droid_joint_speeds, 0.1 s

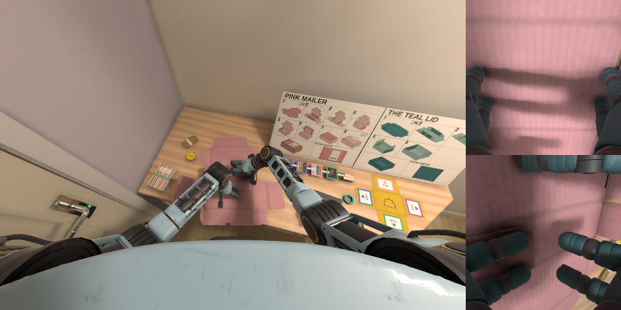R joints 19 0 -21 53 46 -64 -88, 450 -18 23, 1 60 -80, 1 80 60, 24, tips 19 -20 109, 19 20 109, -19 20 109, -19 -20 109. L joints 6 2 -40 78 6 -81 -52, 355 46 14, 0 0 -100, 1 100 0, 112, tips 19 66 131, 19 -67 131, -19 -66 131, -19 67 131. Torso joints 871. Base. Head 0 60. Camera 117 -1 775, 50 0 -87, 0 -100 0

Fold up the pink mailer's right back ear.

[-0.53, 0.31, 0.03, 1.30, -0.32, -0.61, 0.53, 0.77, 0.000, -0.012, 0.005, 0.000, 0.000, 0.000, 0.000, 0.000, 0.000, 0.000, 0.000, 0.000, 0.01, 0.00, 0.00, -0.01, 0.00, 0.00, 0.00, 0.09, 0.000, 0.000, 0.000, 0.000, 0.000, 0.000, 0.000, 0.000, 0.000, 0.000, 0.000, 0.000, 0.001, 0.000, 0.000, 0.00, 0.00, 0.00]
